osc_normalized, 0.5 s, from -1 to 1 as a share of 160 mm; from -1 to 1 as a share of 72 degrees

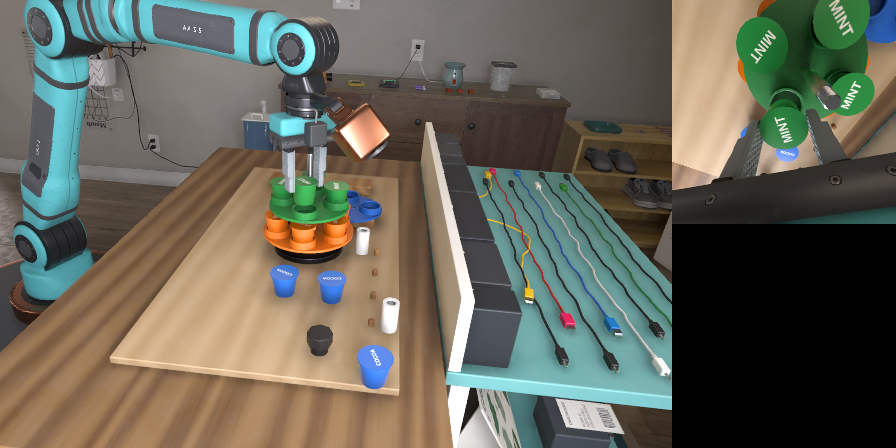R 765 -345 171, 0 0 -100, 82 57 0, 47. Camera 820 -1137 492, 0 89 -45, 100 2 4

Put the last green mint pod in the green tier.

[0.001, 0.004, -0.030, 0.000, 0.000, 0.000, 0.19]
